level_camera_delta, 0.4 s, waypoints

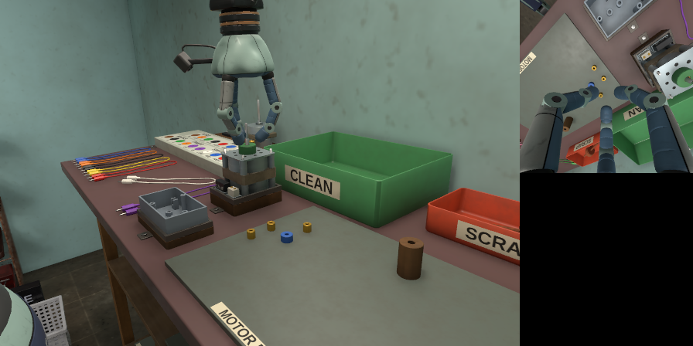R -27 122 576, 0 100 0, 52 0 86, 26, tips 0 -21 146, 18 11 147, -19 11 147. Base. Camera 300, -1 31 95, 100 5 0

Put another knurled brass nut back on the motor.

R499565463499456500501t500500500i499499499m499501500 B500500500
